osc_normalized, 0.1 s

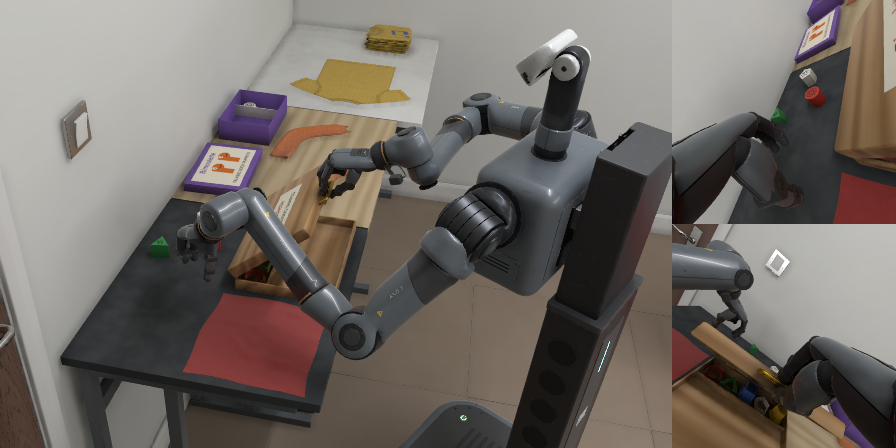R 478 134 205, 35 19 -92, 80 45 40, 0, tips 17 38 122, 24 53 124, 6 53 124, -14 43 56. L 602 422 87, 3 12 -99, -98 21 0, 61, tips 17 -8 124, 27 -85 125, 6 -86 125, -13 -40 66. Base. Camera -396 1210 1102, 50 -64 -58, -76 -65 5

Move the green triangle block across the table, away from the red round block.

[-0.051, -0.028, -0.072, 0.017, -0.024, 0.006, 1.00, 0.000, 0.000, 0.000, 0.000, 0.000, 0.000, 0.000, 0.000, 0.000, 0.000, -0.002, 0.007, 0.105, -0.032, -0.013, 0.055, -0.016, -0.097, -0.28, 0.000, 0.000, 0.000, 0.000, 0.000, 0.000, 0.000, 0.000, 0.000, 0.000, 0.000, 0.000, 0.000, 0.000, 0.000]
